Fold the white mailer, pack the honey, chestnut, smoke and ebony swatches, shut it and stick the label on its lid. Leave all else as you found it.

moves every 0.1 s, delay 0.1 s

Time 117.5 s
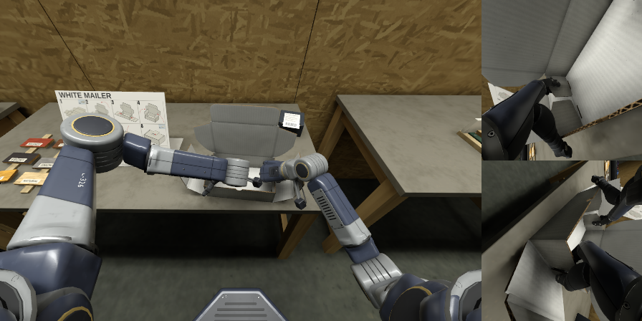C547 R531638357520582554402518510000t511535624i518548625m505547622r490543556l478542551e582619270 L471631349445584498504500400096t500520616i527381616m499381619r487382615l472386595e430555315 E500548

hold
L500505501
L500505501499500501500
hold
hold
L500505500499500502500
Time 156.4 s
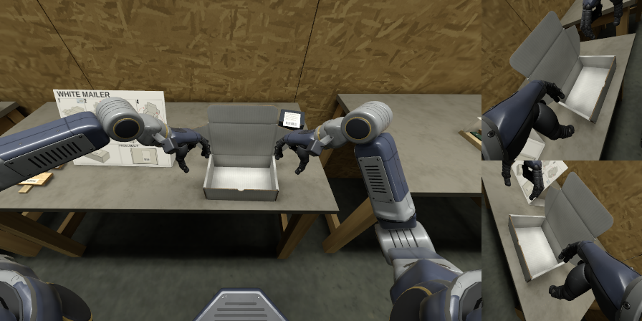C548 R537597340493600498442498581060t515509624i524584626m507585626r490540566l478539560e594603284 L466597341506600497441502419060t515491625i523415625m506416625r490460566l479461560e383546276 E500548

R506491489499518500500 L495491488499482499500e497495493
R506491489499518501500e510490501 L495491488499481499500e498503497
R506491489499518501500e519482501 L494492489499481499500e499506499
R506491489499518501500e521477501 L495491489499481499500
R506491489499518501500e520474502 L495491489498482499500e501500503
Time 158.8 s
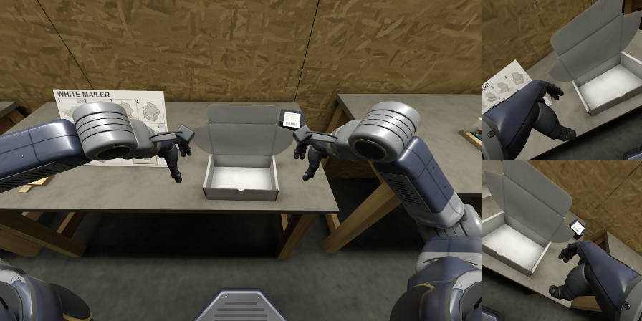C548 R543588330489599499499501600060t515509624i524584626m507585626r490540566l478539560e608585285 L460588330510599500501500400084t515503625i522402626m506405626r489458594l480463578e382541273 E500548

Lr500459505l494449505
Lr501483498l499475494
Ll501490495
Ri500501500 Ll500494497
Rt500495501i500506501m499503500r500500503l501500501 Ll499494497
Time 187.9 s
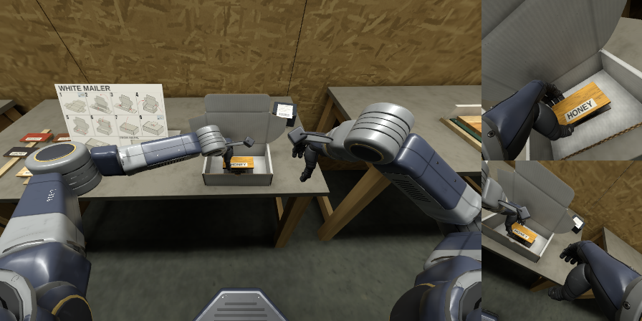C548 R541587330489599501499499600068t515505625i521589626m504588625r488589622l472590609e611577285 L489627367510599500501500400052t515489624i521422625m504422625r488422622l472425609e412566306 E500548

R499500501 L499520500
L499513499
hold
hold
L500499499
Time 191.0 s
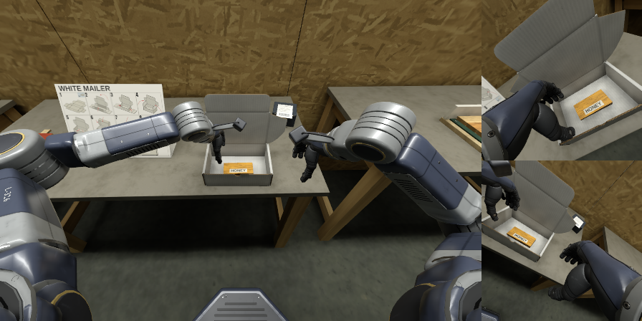C548 R541588330489599500499500600068t515505625i521589626m504588625r488589622l472590609e612577285 L481603357510599501501501400068t515495624i521412625m504412625r488411622l473410609e404555301 E500548

L469479462
L470480462
L470480462
L469479461499499500500e473491460
L471481464e477492460
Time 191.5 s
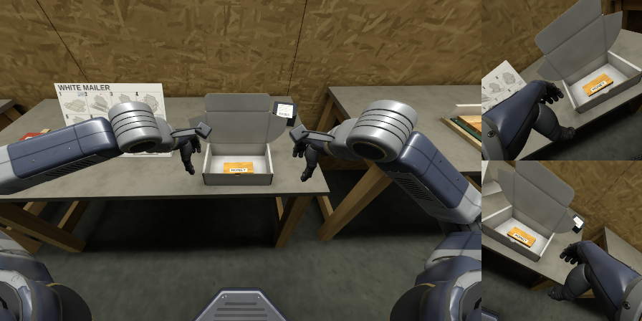C548 R541587330489599500499500600068t515505625i521589626m504588625r488589622l472590609e612577285 L465591336510599501501501400068t515495624i521412625m504412625r488411622l473410609e387550283 E500548

L483489478
L495497492
hold
hold
hold
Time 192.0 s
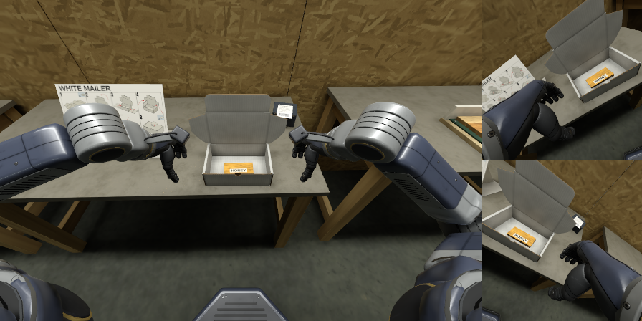C548 R541588330489599500499500600068t515505625i521589626m504588625r488589622l472590609e612577285 L458588329510599500502500400068t515495624i521412625m504412625r488411622l473410609e381548272 E500548

hold
B500501500
R500499499 L500499499 B501505500
B502510500
B503515500
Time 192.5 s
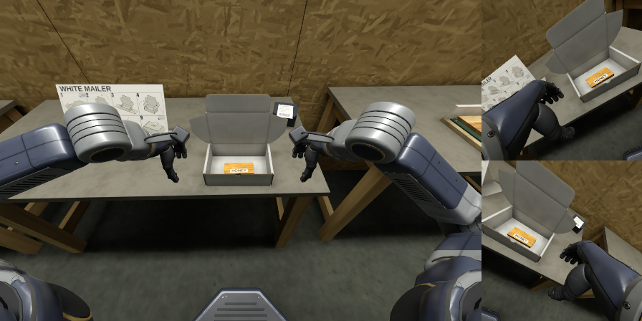C548 R541588330489599500499500600068t515505625i521589626m504588625r488589622l472590609e612577285 L458588329510599500502500400068t515495624i521412625m504412625r488411622l473410609e381548272 E500548

B504520501
B504525501
B505530501
B506535501
B507539501
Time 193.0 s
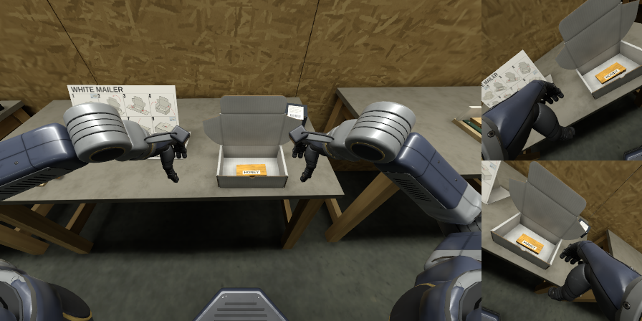C548 R541588330489599500499500600068t515505625i521589626m504588625r488589622l472590609e613577285 L458588329510599500502500400068t515495624i521412625m504412625r488411622l473410609e382548272 E500548

B508543501
B509547501
B509551501
B510554501
B511557502
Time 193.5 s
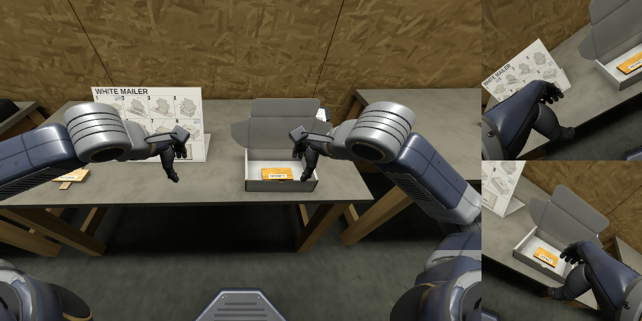C548 R541588330489599500499500600068t515505625i521589626m504588625r488589622l472590609e615577284 L458588329510599500502500400068t515495624i521412625m504412625r488411622l473410609e383548272 E500548

B511560502
B511563502
B512565501
B512567501
B512569502
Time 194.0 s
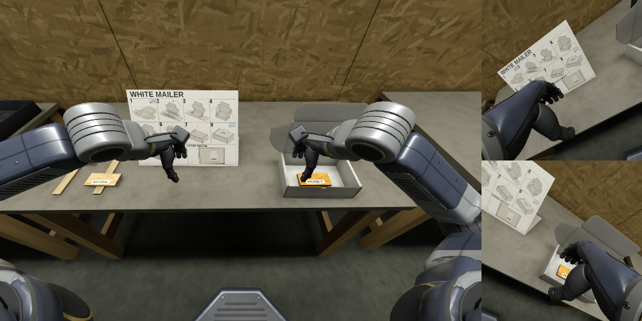C548 R541588330489599500499500600068t515505625i521589626m504588625r488589622l472590609e616577284 L458588329510599500502500400068t515495624i521412625m504412625r488411622l473410609e384548271 E500548

B512570502
B513570502
B513571502
B513571502
B513571502
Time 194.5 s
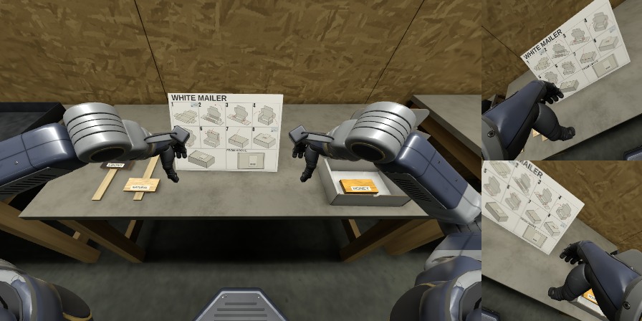C548 R541588330489599500499500600068t515505625i521589626m504588625r488589622l472590609e616577284 L458588329510599500502500400068t515495624i521412625m504412625r488411622l473410609e385548271 E500548

B513570502
B513569501
B512568501
B512566502
B511564502
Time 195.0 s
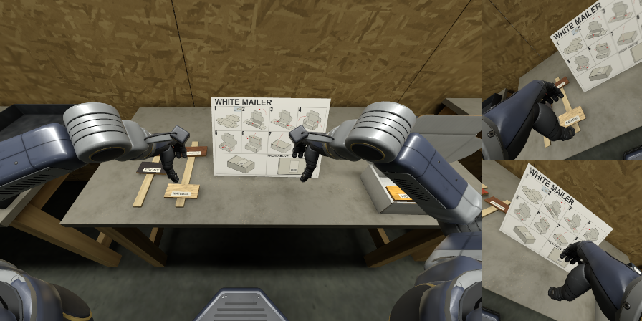C548 R541588330489599500499500600068t515505625i521589626m504588625r488589622l472590609e616577284 L458588329510599500502500400068t515495624i521412625m504412625r488411622l473410609e385548271 E500548

B511562502
B511559501
B510556501
B509552502
B509549502
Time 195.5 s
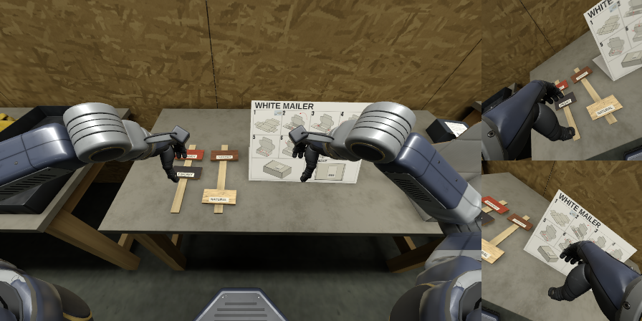C548 R541588330489599500499500600068t515505625i521589626m504588625r488589622l472590609e615577284 L459588329510599500502500400068t515495624i521412625m504412625r488411622l473410609e384548271 E500548

B509545501
B508541501
B506536501
B505532501
B505528500
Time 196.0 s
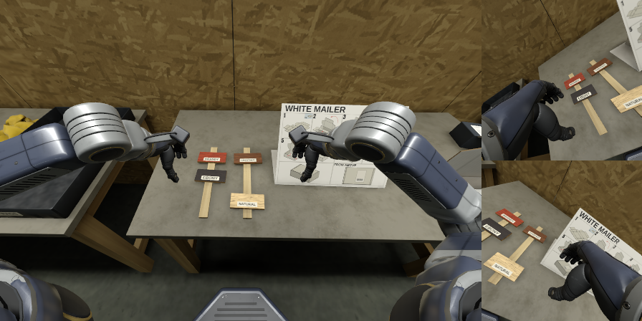C548 R541588330489599500499500600068t515505625i521589626m504588625r488589622l472590609e614577284 L459588329511599500502500400068t515495624i521412625m504412625r488411622l473410609e383548271 E500548

B505523500
B503517500
B502512501
B501508500
hold
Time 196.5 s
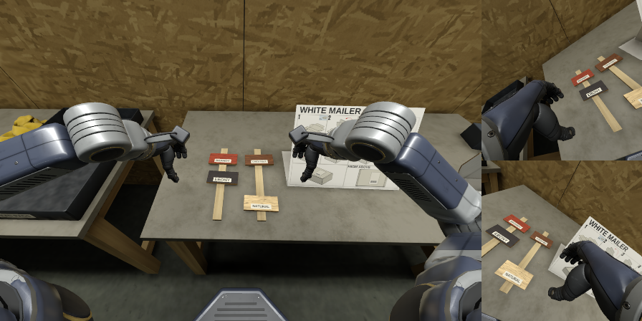C548 R541588330489599500499500600068t515505625i521589626m504588625r488589622l472590609e613577285 L459588329510599500502500400068t515495624i521412625m504412625r488411622l473410609e382548272 E500548

hold
hold
hold
hold
hold
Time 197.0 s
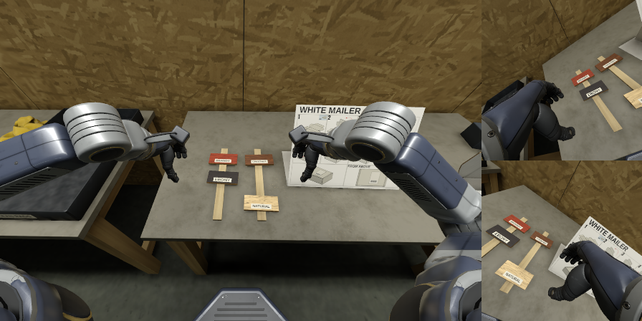C548 R541588330489599500499500600068t515505625i521589626m504588625r488589622l472590609e612577285 L458588329510599500502500400068t515495624i521412625m504412625r488411622l473410609e381548272 E500548

R489510516500499498500t500499500m500501500l500501500 L507512512500501500500i500499500l500499500
R479521532500499496500 L515525525500502500500
R476526539500499495500 L518530531500502500500
R476526540501499496500e478499523 L518530530500503500500
R478525538501499496500 L518529528501503500500
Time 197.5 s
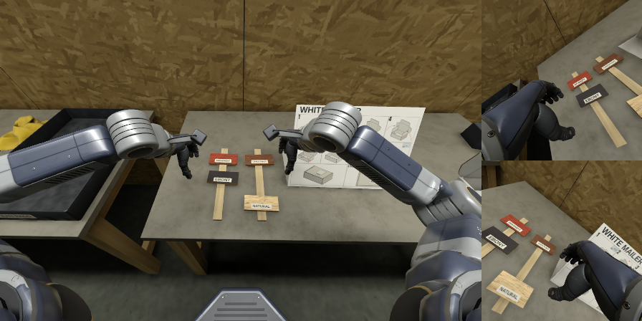C548 R533597344495600499497501600069t515505625i521589626m504589625r488589622l472591609e605577292 L465599340510599499499499400068t515495624i521412625m504412625r488411622l473410609e385553280 E500548

R481524538501499496500 L517528528501502500500e517513522
R486523542 L517529527501502500500
R492522545501500499500 L516532526501502500500
R498522546e483501511 L511537518
R501524544e484502509 L505538509501501499500
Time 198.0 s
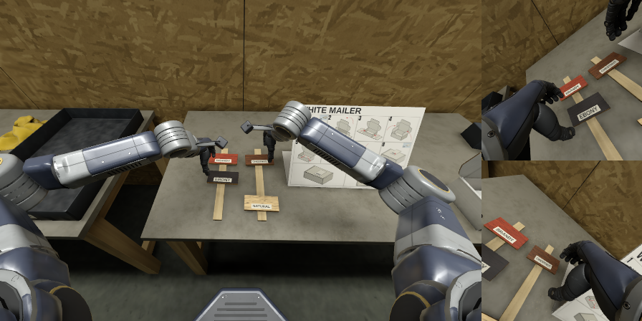C548 R524610367500600499496501600069t515505625i521589626m504589625r488589622l472591609e593578302 L474616355510599499494499400068t515495624i521412625m504412625r488411622l473410609e395562292 E500548

R501531532e487508504 L502523502
R500538519e490514500 L500507499
R501526508
hold
hold
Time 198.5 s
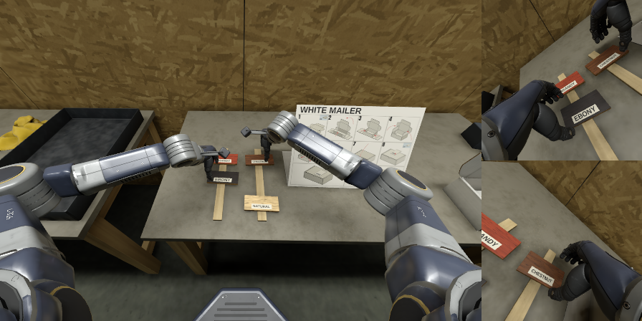C548 R525625380500600500496500600069t515505625i521589626m504589625r488589622l472591609e587582304 L474625356511599499493500400068t515495624i521412625m504412625r488411622l473410609e397568293 E500548

hold
hold
hold
R501500499
hold
R501499499
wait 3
R500510499 L500510499500499500500
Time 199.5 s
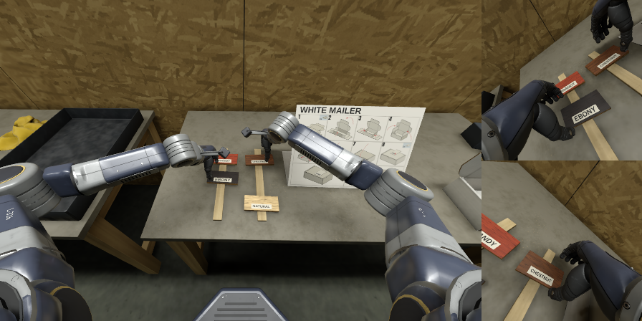C548 R525625380500600500496500600069t515505625i521589626m504589625r488589622l472591609e588582304 L474625356511599500493500400068t515495624i521412625m504412625r488411622l473410609e397568293 E500548

R499520499 L500519499
R499520499 L501520499500499501500e504510501
R500516499 L501516499e504506502
R500514499 L501514499e503506501
R500512499 L500512499
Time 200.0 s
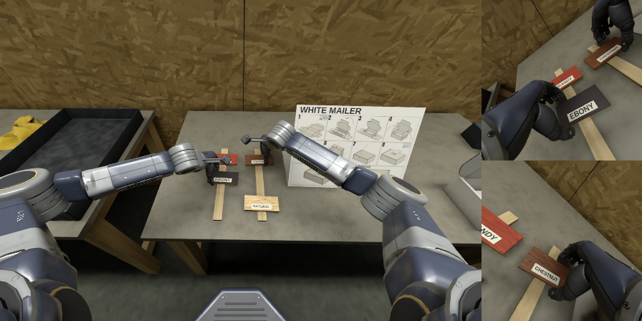C548 R525633380500600500496500600069t515505625i521589626m504589625r488589622l472591609e587586302 L474633356510599499495500400068t515495624i521412625m504412625r488411622l473410609e398572293 E500548

R500506499 L500507498
hold
L500500499
Li500500501
Rt500504500i500496500m500496500r500496500l500495501 Lt500495500i500506501m500504501r500503500l500504500
Ri500495500m500495500r500495500l500494501 Lt500494500m500505500r500504500l500504500
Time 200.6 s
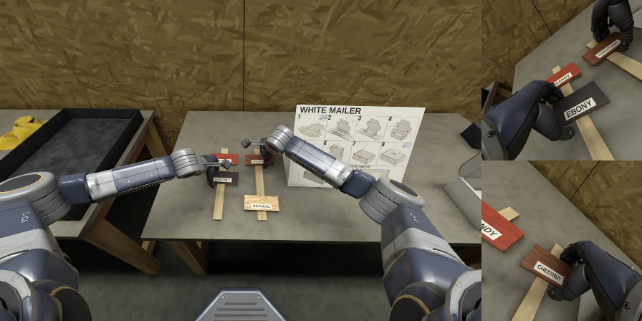C548 R525636381500600501496499600069t515505625i521588625m504589625r488589622l472591609e586588302 L474636356510599500495500400068t515495624i521411625m504412625r488411622l473410609e398574293 E500548

Rt500504500m500495500r500495500l500494500 Li500504500m500505500
Rt500504500i500495500m500495500r500495500l500496500 Lt500495500i500504500m500505500r500504500l499499499
Rt500504500i500495500m500495500r500495500l500496500 Lt500496500i500504500m500505500r500505500l499497498
Rt500504500i500495500m500495500r500495500l500495500 Lt500496500i500504500m500505500l499497498
Rt500504500i500495500m500495500r500495500 Lt500501500i500504500m500499500r500505500l499492498
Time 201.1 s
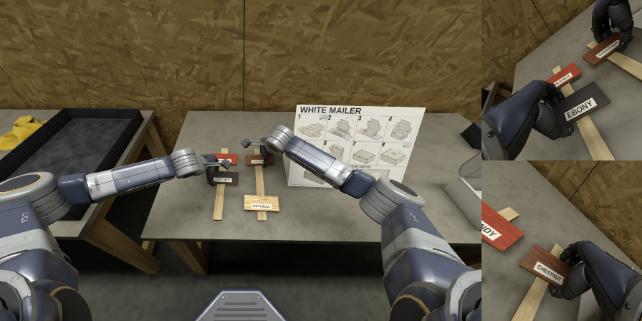C548 R525636381500600501496499600058t516511625i521586625m504581626r488581622l472582609e586588302 L474636356510599500495501400057t515488624i521414626m504419625r488418622l474417611e398574293 E500548

Rt499499500i500495500m501500500r500495500l500496500 Li500505500r500505500
Ri500494500r500501500l500495500 Lr500500499
Li500505500
Ri500495500r500502500l500496500 Li499505500
Ri500495500l500495500
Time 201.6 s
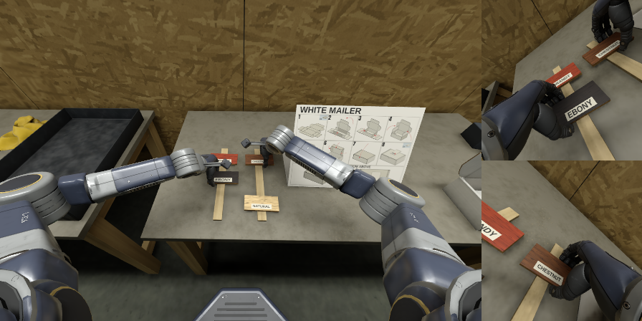C548 R525636381500600501496499600057t515509625i521583625m505581626r488580622l472574609e586588302 L474636356510599500495501400057t515490624i522417626m504417625r488420621l472410609e398574293 E500548

Ri500495500l500495500 Li500505500
Ri500495500l500495500 Lt500495500i500501500m500501500
Ri500495500l500495500 Lt500487499i500505499m500503499r500501500
Ri500495500l500494500 Lt501479498i500508499m500505499r500502500l500501500
Ri500495500l500494500 Lt501480497i500511498m500505499
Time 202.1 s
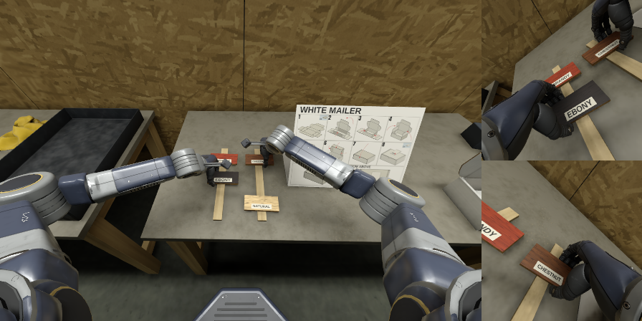C548 R525636381500600501496499600056t515509625i521581625m505581626r488580622l472567609e586588302 L474637356510599500495500400053t515487624i521419625m504419625r488419621l472410609e398574293 E500548

Rt500505500i500498500m499498500r500499500l501511500 Lt501480497i500513499m500506500r500503500
Rt501514499i500494500m500496499r500498500 Ll500502500
Rt501521498i500490499m500494499r500497500
Rt501520497i500488498
Rt501521497i500486498m500491498r500497499l500499500 Lr500503500l500502500
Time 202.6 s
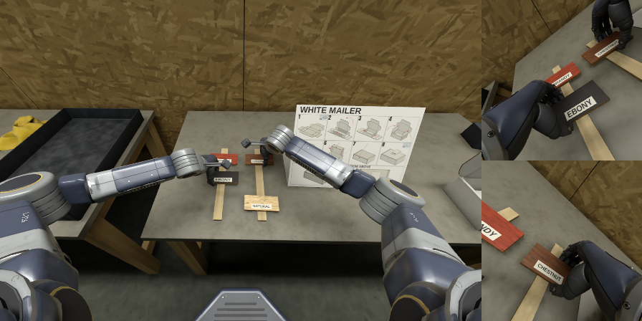C548 R525636381500600501496499600052t515513625i521581625m504580626r488579622l473576609e586588302 L474636356510599500495500400052t515486624i521419626m504419625r488420621l473413609e398574293 E500548

Rr500496499
hold
Rr500497500 Lt501480497i499513498l500501500
R500500497 L501497499
R500490498 L500487499
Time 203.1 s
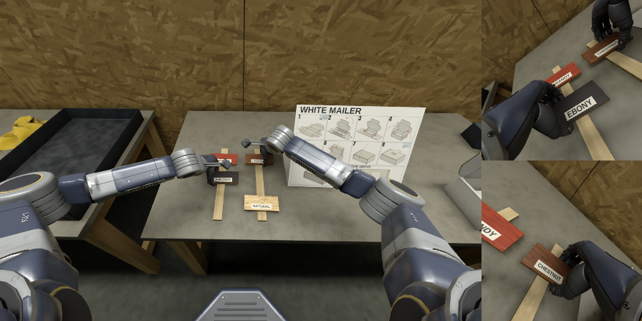C548 R525636381500600501496499600052t516513625i521580625m504579625r487578621l473575610e586588302 L474636356510599500495500400052t515486624i521420626m504420625r487420622l473415609e398574293 E500548

R500477499 L500476499l500501500
R500464499t499521496e502481508 L500466499e498480504
R500458497e503478508 L500459497e496476504
R500459487e506483504 L497459488500499500500e493478498
R500465475e510489499 L493463478m501505499l500501500e488481491
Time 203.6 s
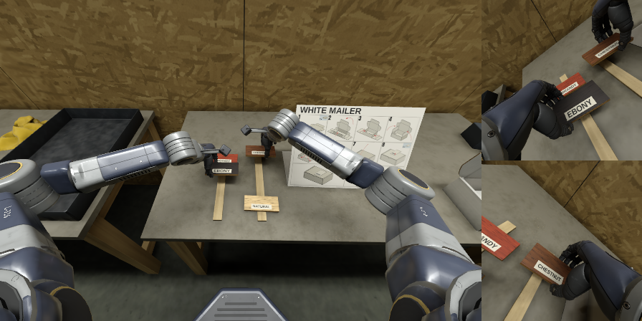C548 R525620379500600500496500600052t515512624i521579625m504579625r487578622l473575610e588581304 L474620355510599500495500400052t515486624i521420625m504420625r487420622l473416609e397566293 E500548

R500475464e513495494 L489472467500498500500e484486485
R500485456499501500500e513501491 L487480459e482490480
R501490453e512503490 L487485457499498500500e481492479
R500492453e511503491 L487486457499498500500e483493477
R500492453e509503492 L487486457500498500500e483493475
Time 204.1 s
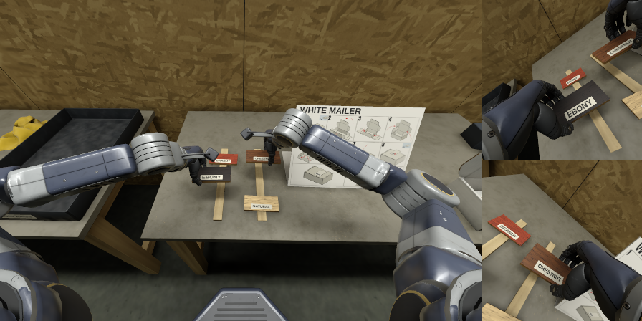C548 R525609358500600500497500600052t515512624i521579625m504579625r487578622l473575610e595579301 L468607336510599500499500400052t515487625i521420625m504420625r487420622l473417609e388558285 E500548

R500491453499501500500e506502494 L487487460500498500500e485493476
R500491453e505501495 L492492475
R500491453
R500491454499501499500e501498501
R500492457e502486505 L501500500
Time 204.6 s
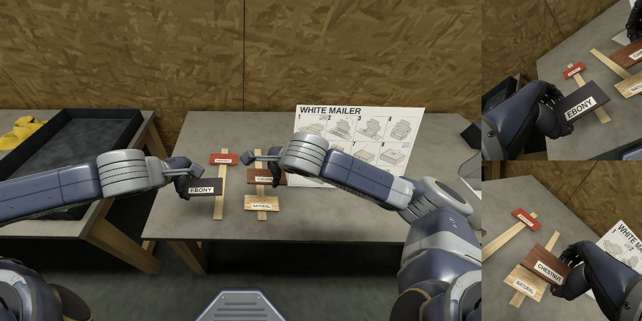C548 R525604332500600500498500600052t514512624i521579625m504579625r487578622l473575610e599580297 L464603322510599501501500400052t515487625i521420625m504420625r487420622l473417609e382556275 E500548

R500495473e503485504
R500498490499500500500e502494501
Re501500500
hold
hold
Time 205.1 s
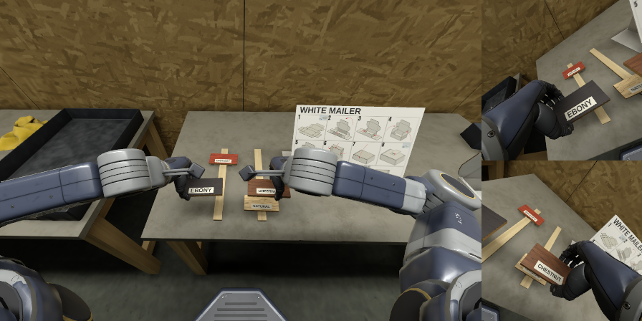C548 R526603323501600499499501600052t514512624i521579625m504579625r487578622l473575610e600576298 L464603322510599500501500400052t515487625i521420625m504420625r487420622l473417609e382556275 E500548

hold
B500499500
B499495500
B498490500
B497485500
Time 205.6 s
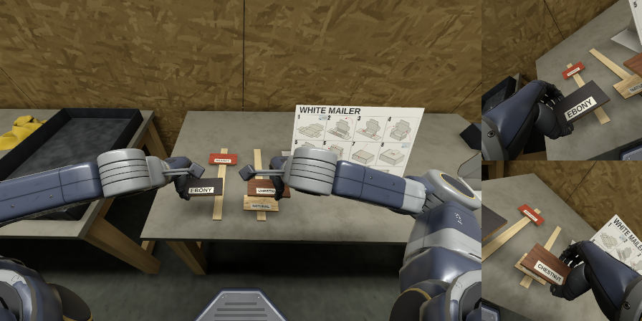C548 R526603323501600499499501600052t514512624i521579625m504579625r487578622l473575610e600576298 L464603322510599500501500400052t515487625i521420625m504420625r487420622l473417609e382556275 E500548

B496480499
B495475499
B494470499
B493465499
B492461499
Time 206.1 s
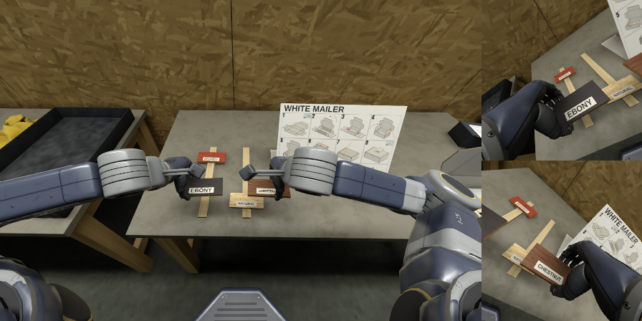C548 R526603323501600499499501600052t514512624i521579625m504579625r487578622l473575610e599576298 L464603322510599500501500400052t515487625i521420625m504420625r487420622l473417609e381556275 E500548

B492457499
B491453499
B490450499
B489446499
B489443499
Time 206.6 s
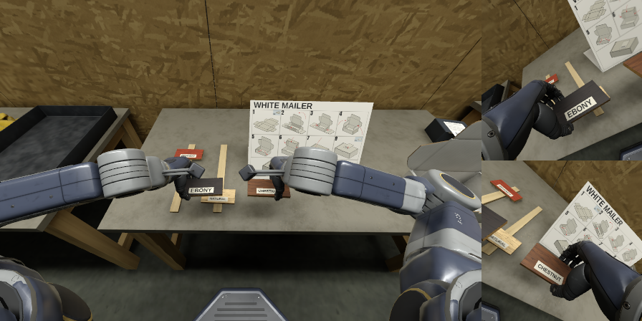C548 R526603323501600499499501600052t514512624i521579625m504579625r487578622l473575610e597576299 L464603322510599500501500400052t515487625i521420625m504420625r487420622l473417609e379556275 E500548

B488440499
B488437499
B487435498
B487433498
B486432498
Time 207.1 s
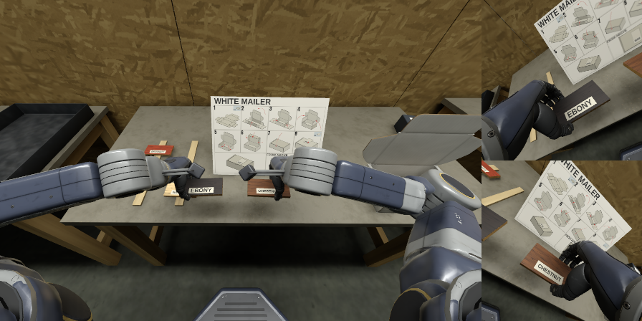C548 R525603323501600499499501600052t514512624i521579625m504579625r487578622l473575610e596576299 L464603322510599500501500400052t515487625i521420625m504420625r487420622l473417609e378556275 E500548

B486431499
B486430499
B486429499
R501500499 B486429498
B486429498
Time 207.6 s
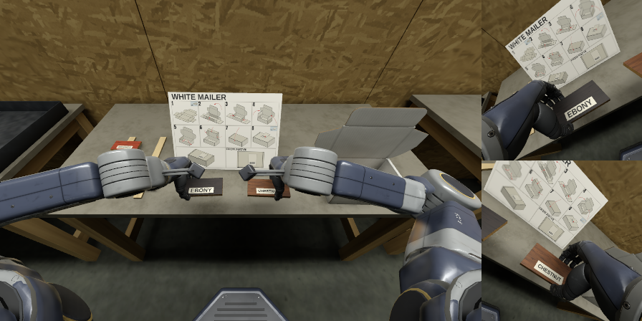C548 R525603323501600499499501600052t514512624i521579625m504579625r487578622l473575610e596576299 L464603322510599500501500400052t515487625i521420625m504420625r487420622l473417609e378556276 E500548

B486430498
B487431499
Li501512499m499505499r501503499l500501500 B487432499
B487434498
B487436498
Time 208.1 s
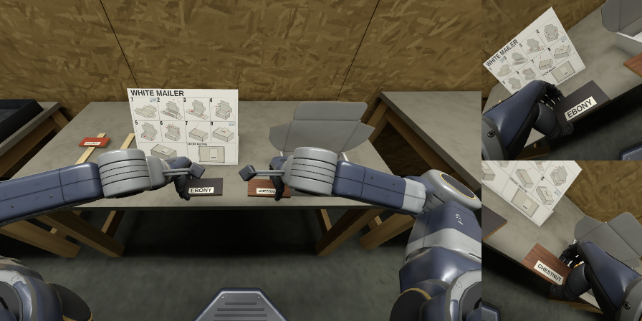C548 R525603323501600499499501600052t514512624i521579625m504579625r487578622l473575610e596576299 L464603322510599500501500400052t515487625i521420626m504420625r488420621l473418609e378556276 E500548

B488439499
B488441499
B489444498
B490448499
B491452499
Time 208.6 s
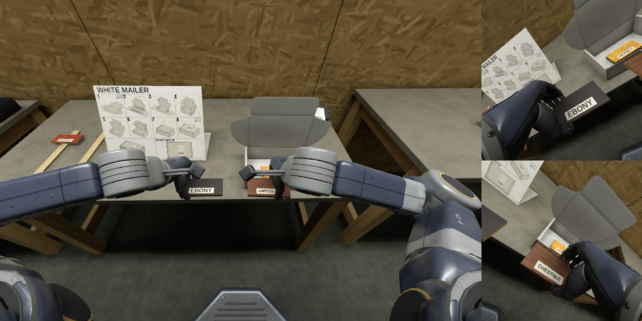C548 R525603323500600499499501600052t514512624i521579625m504579625r487578622l473575610e597576299 L464603322510599500501500400052t515487625i522420626m503420625r488420621l473418609e379556276 E500548

B491455499
B492459499
B493463499
B493468499
B494473500
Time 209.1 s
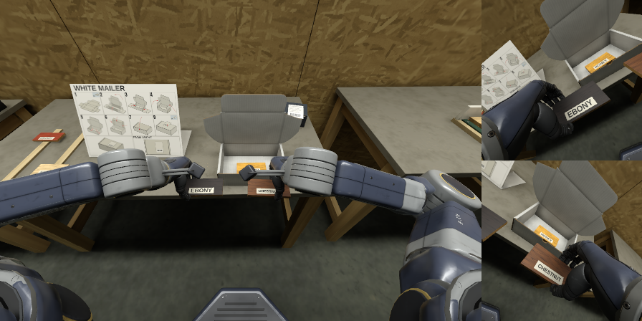C548 R525603323500600499499501600052t514512624i521579625m504579625r487578622l473575610e598576299 L464603322510599500501500400052t515487625i522420626m503420625r488420621l473418609e380556276 E500548

B496478500
B497482500
B497487499
B498493500
hold
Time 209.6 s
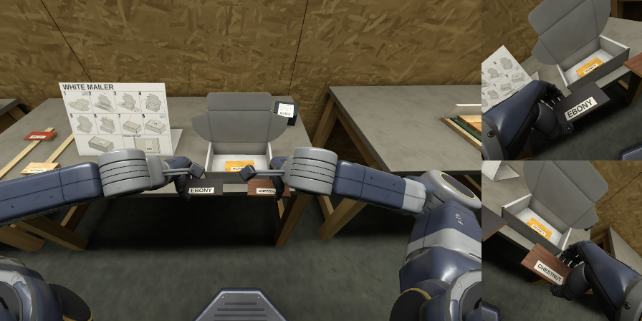C548 R525603323500600499499501600052t514512624i521579625m504579625r487578622l473575610e599576298 L464603322510600500501500400052t515487625i522420626m503420625r488420621l473418609e381556275 E500548

hold
hold
hold
hold
hold
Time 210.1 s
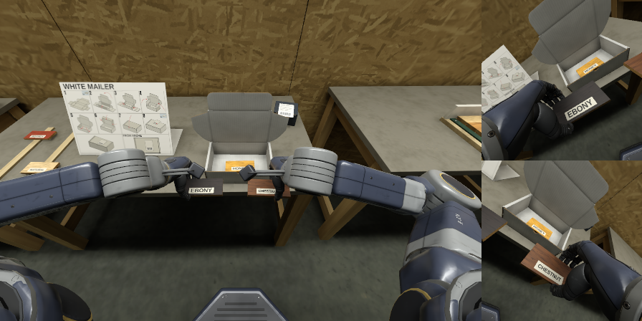C548 R526603323501600499499501600052t514512624i521579625m504579625r487578622l473575610e600576298 L464603322510599500501500400052t515487625i522420626m503420625r488420621l473418609e382556275 E500548

hold
hold
R491501519e497484508 L491500516i499512498m501506498r500502500l500501500
R482503540e488479516 L483501533
R478503547e482490517 L479502539
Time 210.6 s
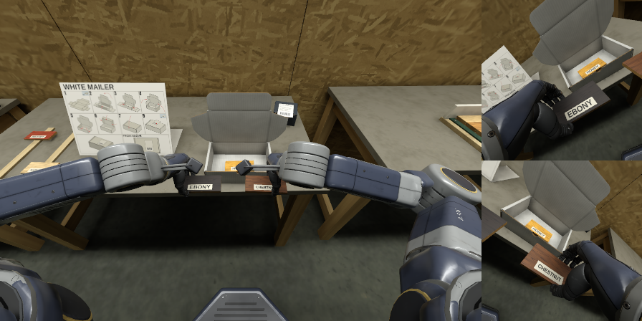C547 R523603329501600499499501600052t514512624i521579625m504579625r487578622l473575610e599573300 L461603328510599500501500400052t515487625i521420625m504420625r488420621l473419609e381556275 E500548

R478503547e478496516 L479502538
R479503546501501501500e478496515 L479501537
R479503546e472502515 L480501537
R479503546 L481501537
R480507544 L480501537
